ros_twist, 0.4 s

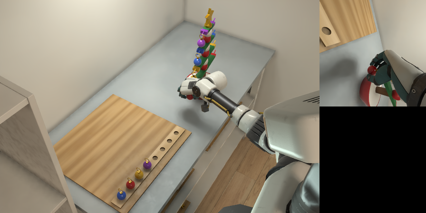R 509 -648 95, 14 -48 -86, 96 27 0, 29, tips 15 25 124, 21 69 125, 4 69 125, -12 64 122, -28 66 109. Base. Camera 62 316 1074, 38 -60 -70, -85 -53 0

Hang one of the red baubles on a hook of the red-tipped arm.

twist: {linear: {x: 0.000, y: 0.000, z: 0.000}, angular: {x: 0.00, y: 0.00, z: 0.00}}
gripper: {position: 0.048}
thumb: {thumb_x: 0.000, thumb_y: -0.030, thumb_z: 0.001}
index: {index_x: 0.000, index_y: 0.029, index_z: 0.000}
middle: {middle_x: 0.000, middle_y: 0.028, middle_z: 0.002}
ring: {ring_x: 0.000, ring_y: 0.029, ring_z: 0.000}
little: {little_x: 0.000, little_y: 0.033, little_z: 0.000}
cmd_vel: {linear: {x: 0.000, y: 0.000}, angular: {z: 0.000}}
